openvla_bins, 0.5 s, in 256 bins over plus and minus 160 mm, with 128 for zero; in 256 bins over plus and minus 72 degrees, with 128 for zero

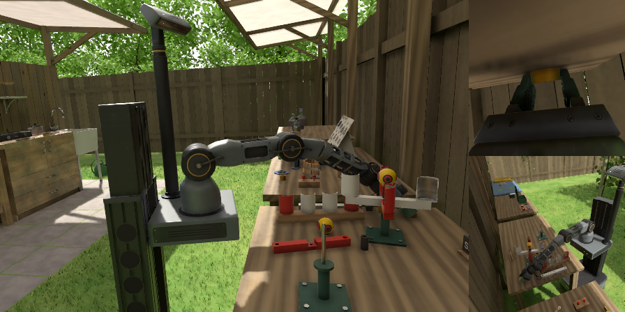R 637 195 1138, 72 68 -13, 36 -21 91, 43. Base. Camera 468, -5 -98 -19

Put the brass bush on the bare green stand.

106 107 131 129 131 128 90 128 128 128
